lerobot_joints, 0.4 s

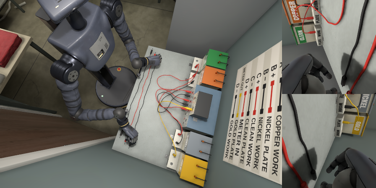R joints 4 36 -16 118 -19 -77 -4, 509 -402 45, 16 -80 -58, 98 20 0, 11, tips 15 29 124, 15 66 125, 7 43 74, -10 40 66, -22 39 60. L joints 5 9 -41 122 -59 -114 2, 385 233 45, -15 80 -57, -98 -18 0, 11, tips 15 -28 124, 15 -66 125, 7 -44 74, -10 -40 66, -22 -39 59. Torso joints 663. Base. Camera 573 -275 975, -17 20 -97, 88 48 -5
{"right_j1.pos": 3.9, "right_j2.pos": 35.5, "right_j3.pos": -16.0, "right_j4.pos": 117.7, "right_j5.pos": -18.7, "right_j6.pos": -77.2, "right_j7.pos": -4.0, "right_grip.pos": 11, "right_thumb_x.pos": 14.7, "right_thumb_y.pos": 28.5, "right_thumb_z.pos": 124.4, "right_index_x.pos": 14.9, "right_index_y.pos": 65.6, "right_index_z.pos": 125.2, "right_middle_x.pos": 6.7, "right_middle_y.pos": 43.0, "right_middle_z.pos": 74.2, "right_ring_x.pos": -10.2, "right_ring_y.pos": 40.0, "right_ring_z.pos": 66.4, "right_little_x.pos": -21.6, "right_little_y.pos": 38.9, "right_little_z.pos": 59.6, "left_j1.pos": 4.5, "left_j2.pos": 9.3, "left_j3.pos": -40.6, "left_j4.pos": 121.7, "left_j5.pos": -59.3, "left_j6.pos": -113.9, "left_j7.pos": 1.7, "left_grip.pos": 12, "left_thumb_x.pos": 14.6, "left_thumb_y.pos": -28.3, "left_thumb_z.pos": 124.1, "left_index_x.pos": 15.3, "left_index_y.pos": -65.7, "left_index_z.pos": 125.5, "left_middle_x.pos": 6.6, "left_middle_y.pos": -43.9, "left_middle_z.pos": 74.0, "left_ring_x.pos": -9.8, "left_ring_y.pos": -40.1, "left_ring_z.pos": 65.7, "left_little_x.pos": -21.6, "left_little_y.pos": -39.5, "left_little_z.pos": 59.2, "t1.pos": 663.5, "forward.pos": 0.0, "left.pos": 0.0, "turn_left.pos": 0.0}

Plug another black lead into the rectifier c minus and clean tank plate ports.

{"right_j1.pos": 3.1, "right_j2.pos": 35.5, "right_j3.pos": -15.7, "right_j4.pos": 115.3, "right_j5.pos": -19.1, "right_j6.pos": -75.0, "right_j7.pos": -2.7, "right_grip.pos": 11, "right_thumb_x.pos": 14.3, "right_thumb_y.pos": 27.8, "right_thumb_z.pos": 124.5, "right_index_x.pos": 14.4, "right_index_y.pos": 65.6, "right_index_z.pos": 125.3, "right_middle_x.pos": 6.6, "right_middle_y.pos": 43.3, "right_middle_z.pos": 74.4, "right_ring_x.pos": -10.4, "right_ring_y.pos": 40.2, "right_ring_z.pos": 65.6, "right_little_x.pos": -21.3, "right_little_y.pos": 38.8, "right_little_z.pos": 59.7, "left_j1.pos": 1.3, "left_j2.pos": 8.4, "left_j3.pos": -37.7, "left_j4.pos": 120.4, "left_j5.pos": -60.1, "left_j6.pos": -109.8, "left_j7.pos": 3.1, "left_grip.pos": 12, "left_thumb_x.pos": 14.6, "left_thumb_y.pos": -28.4, "left_thumb_z.pos": 124.1, "left_index_x.pos": 14.3, "left_index_y.pos": -65.2, "left_index_z.pos": 125.5, "left_middle_x.pos": 6.6, "left_middle_y.pos": -43.9, "left_middle_z.pos": 73.2, "left_ring_x.pos": -9.8, "left_ring_y.pos": -40.1, "left_ring_z.pos": 65.4, "left_little_x.pos": -21.5, "left_little_y.pos": -39.5, "left_little_z.pos": 59.2, "t1.pos": 663.3, "forward.pos": 0.2, "left.pos": 0.0, "turn_left.pos": 0.0}
